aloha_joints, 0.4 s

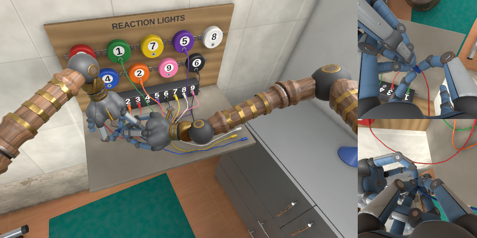R joints 29 82 -114 114 -9 -32 -44, 673 179 174, 52 79 -34, -72 19 -66, 1, tips 0 -9 180, 12 0 180, 1 11 180, -9 0 181. L joints 48 77 -85 95 89 -93 14, 692 208 161, -11 -16 -98, -84 55 0, 15, tips 0 17 162, 121 0 176, -1 -18 162, -117 0 176. Torso joints 393. Base. Camera 169 184 821, 60 -24 -77, -33 -94 4
[0.832, 1.352, -1.476, 1.664, 1.557, -1.630, 0.248, 0.08, 0.000, 0.017, 0.162, 0.121, 0.000, 0.176, -0.001, -0.018, 0.162, -0.117, 0.000, 0.176, 0.502, 1.426, -1.989, 1.991, -0.150, -0.552, -0.763, 0.00, 0.000, -0.009, 0.180, 0.012, 0.000, 0.180, 0.001, 0.011, 0.180, -0.009, 0.000, 0.181, 0.393, 0.000, 0.000, 0.000]

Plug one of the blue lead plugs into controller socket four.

[0.832, 1.353, -1.475, 1.659, 1.557, -1.631, 0.243, 0.10, 0.000, 0.019, 0.162, 0.142, 0.000, 0.161, 0.000, -0.019, 0.162, -0.143, 0.000, 0.161, 0.502, 1.426, -1.989, 1.991, -0.150, -0.552, -0.763, 0.00, 0.000, 0.001, 0.174, -0.003, 0.000, 0.172, 0.000, -0.004, 0.172, 0.008, 0.000, 0.171, 0.393, 0.000, 0.000, 0.000]
